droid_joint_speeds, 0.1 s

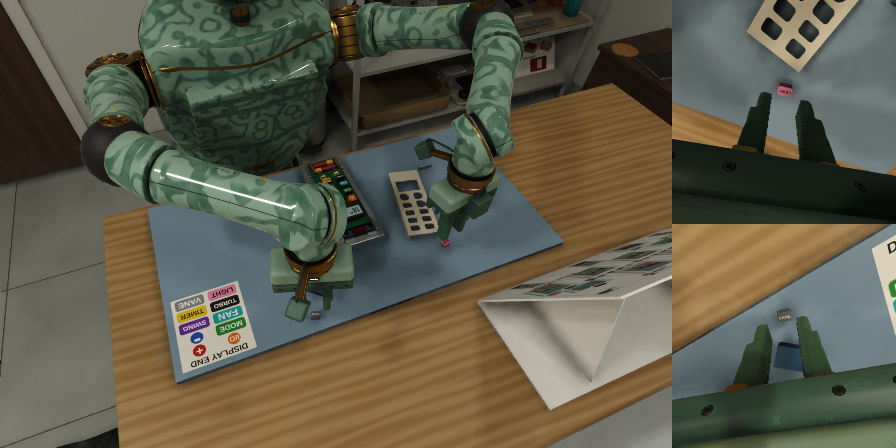R joints 129 8 -105 56 -104 108 -148, 675 -67 864, 0 0 -100, -36 -93 0, 25. L joints 136 32 -113 80 -100 102 -161, 642 208 865, 0 0 -100, -15 99 0, 25. Torso joints 109. Base. Camera 989 -180 1468, -57 27 -78, 42 91 0

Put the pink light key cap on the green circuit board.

[0.00, 0.00, 0.00, 0.00, 0.00, 0.00, 0.00, 0.77, -0.04, 0.02, 0.00, 0.05, -0.02, -0.05, 0.05, 0.77, 0.000, 0.000, 0.000, 0.00]
